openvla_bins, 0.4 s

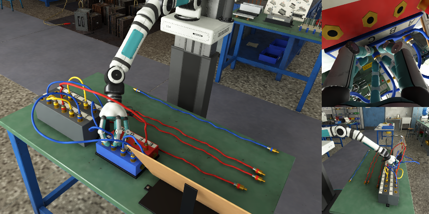R -180 133 1036, 0 99 -10, -8 -10 -99, 28, tips 0 -19 145, 23 -7 147, 14 19 147, -13 19 147, -24 -8 147. Base. Camera 798, 6 -82 -57

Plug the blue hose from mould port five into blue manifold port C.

128 125 125 128 128 128 47 128 129 127 128 128 128 128 128 128 128 128 128 129 129 128 128 128 128
